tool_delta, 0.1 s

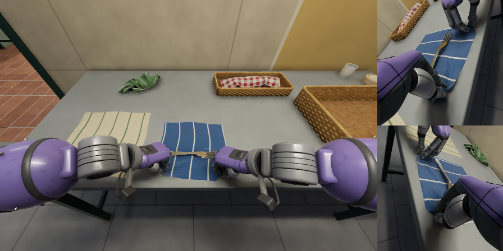R 105 445 187, -2 100 1, -75 -2 66, 0, tips 15 45 121, 21 56 125, 4 55 124, -12 53 122. L -85 442 201, 1 100 1, -72 1 -70, 0, tips 14 -40 126, 20 -53 126, 4 -51 126, -12 -47 122. Base. Head 0 49. Camera 460, 0 75 66, 100 0 0

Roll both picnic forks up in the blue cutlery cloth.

R500500499500500500501t502508497i500493497m500498499r500500500 L499500499t503477491i499514495m500506497r500500500 B500500500
